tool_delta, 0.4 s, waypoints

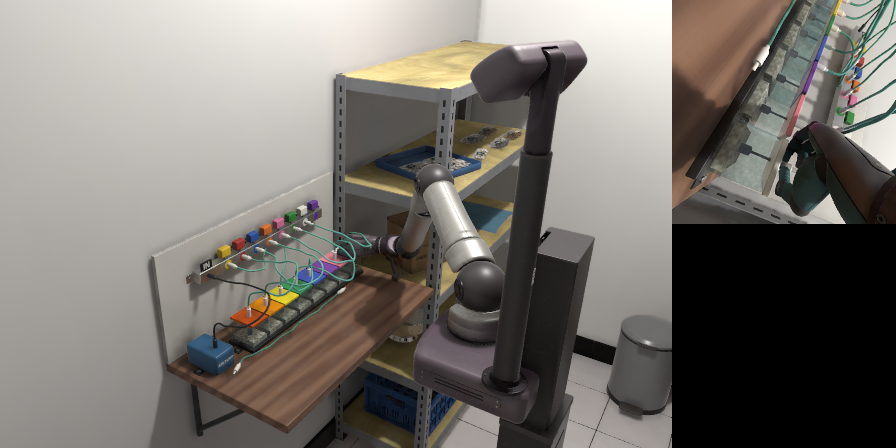R 32 896 1811, -47 25 85, -88 -6 -47, 0, tips 15 35 106, 19 55 110, 7 45 63, -10 43 56, -22 42 51. Base. Camera 1854, 0 41 91, 100 0 0

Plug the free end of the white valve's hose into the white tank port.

R499498497500500500500t500499500i500501500m500500500r500500500l500500500 B500500500
